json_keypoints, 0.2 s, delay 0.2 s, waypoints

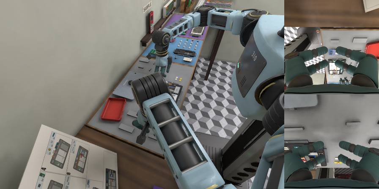R 429 -171 23, -12 5 -99, -16 -99 -3, 30, tips 19 -23 109, 19 23 109, -19 23 109, -19 -23 109. L 380 246 131, -2 -14 -99, 99 -12 0, 16, tips 19 16 109, 19 -16 109, -19 -16 109, -19 15 109. Base. Camera 318 499 586, 24 -64 -73, -95 -30 -5
{"right": {"points": [442.9, -177.6, 142.4, 432.9, -146.6, 24.2, 425.1, -196.1, 22.5], "thumb": [18.6, -23.3, 109.4], "index": [18.6, 23.0, 109.2], "middle": [-18.6, 22.8, 109.2], "ring": [-18.6, -23.0, 109.0]}, "left": {"points": [382.0, 262.3, 249.9, 397.3, 243.9, 131.0, 362.0, 248.3, 131.1], "thumb": [18.6, 16.1, 109.4], "index": [18.6, -15.6, 109.2], "middle": [-18.6, -15.6, 109.2], "ring": [-18.6, 15.5, 109.1]}, "base": [0.0, 0.0, 0.000]}

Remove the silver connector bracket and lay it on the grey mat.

{"right": {"points": [365.4, -65.5, 142.1, 359.9, -35.5, 23.4, 340.3, -81.9, 23.2], "thumb": [18.6, -23.5, 109.3], "index": [18.6, 23.5, 109.1], "middle": [-18.6, 23.3, 109.1], "ring": [-18.6, -23.4, 108.9]}, "left": {"points": [381.4, 262.9, 250.0, 396.9, 244.4, 131.1, 361.3, 248.9, 131.2], "thumb": [18.6, 16.2, 109.5], "index": [18.6, -15.9, 109.3], "middle": [-18.6, -15.9, 109.3], "ring": [-18.6, 15.7, 109.3]}, "base": [0.5, 0.4, 0.000]}
